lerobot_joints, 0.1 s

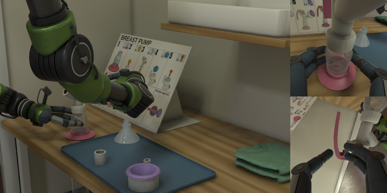R joints -10 12 55 131 -44 117, 597 61 981, 18 98 -9, -94 14 -32, 22, tips 0 -20 145, 12 19 147, -12 19 147. L joints 17 6 51 76 -87 -21, 542 137 853, 76 -57 -31, -60 -80 -1, 44, tips 0 30 144, 12 -31 146, -12 -30 146. Torso joints 763. Base. Camera -460 -938 1334, 75 60 -27, 62 -79 -2
{"right_j1.pos": -10.1, "right_j2.pos": 12.3, "right_j3.pos": 54.7, "right_j4.pos": 131.0, "right_j5.pos": -43.8, "right_j6.pos": 116.8, "right_grip.pos": 17, "right_thumb_x.pos": 0.0, "right_thumb_y.pos": -19.9, "right_thumb_z.pos": 145.3, "right_index_x.pos": 11.5, "right_index_y.pos": 18.9, "right_index_z.pos": 146.9, "right_middle_x.pos": -11.5, "right_middle_y.pos": 18.9, "right_middle_z.pos": 146.6, "left_j1.pos": 16.8, "left_j2.pos": 6.3, "left_j3.pos": 51.3, "left_j4.pos": 75.7, "left_j5.pos": -86.8, "left_j6.pos": -21.3, "left_grip.pos": 35, "left_thumb_x.pos": 0.0, "left_thumb_y.pos": 30.4, "left_thumb_z.pos": 144.4, "left_index_x.pos": 11.5, "left_index_y.pos": -30.5, "left_index_z.pos": 146.0, "left_middle_x.pos": -11.5, "left_middle_y.pos": -30.0, "left_middle_z.pos": 146.1, "t1.pos": 763.5, "forward.pos": 0.0, "left.pos": 0.0, "turn_left.pos": 0.0}

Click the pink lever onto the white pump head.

{"right_j1.pos": -8.1, "right_j2.pos": 11.3, "right_j3.pos": 67.0, "right_j4.pos": 108.9, "right_j5.pos": -48.2, "right_j6.pos": 125.5, "right_grip.pos": 13, "right_thumb_x.pos": 0.0, "right_thumb_y.pos": -15.9, "right_thumb_z.pos": 145.3, "right_index_x.pos": 11.5, "right_index_y.pos": 13.9, "right_index_z.pos": 146.9, "right_middle_x.pos": -11.5, "right_middle_y.pos": 14.9, "right_middle_z.pos": 146.7, "left_j1.pos": 16.6, "left_j2.pos": 6.6, "left_j3.pos": 50.5, "left_j4.pos": 75.6, "left_j5.pos": -86.5, "left_j6.pos": -21.5, "left_grip.pos": 23, "left_thumb_x.pos": 0.0, "left_thumb_y.pos": -3.3, "left_thumb_z.pos": 132.0, "left_index_x.pos": 11.5, "left_index_y.pos": -0.1, "left_index_z.pos": 135.2, "left_middle_x.pos": -11.5, "left_middle_y.pos": 1.3, "left_middle_z.pos": 134.4, "t1.pos": 763.2, "forward.pos": 0.0, "left.pos": 0.0, "turn_left.pos": 0.0}
